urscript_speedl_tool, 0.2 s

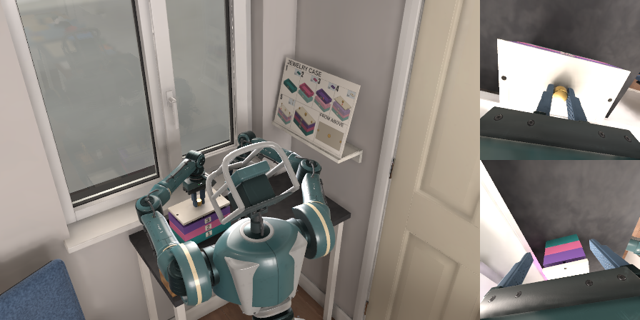R -38 1076 1570, -22 96 -16, 58 0 -81, 110. L -196 1090 1457, -1 100 0, -80 0 -60, 25. Base. Camera 1240, -1 52 85, 100 2 0

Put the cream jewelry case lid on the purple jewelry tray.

speedl(in_tool([0.000, 0.000, 0.000, 0.00, 0.00, 0.00]), a=5) # right
rq_move(0) # right
speedl(in_tool([0.000, 0.000, 0.012, 0.00, 0.00, 0.00]), a=5) # left
rq_move(255) # left
set_base([0.000, 0.000, 0.00])
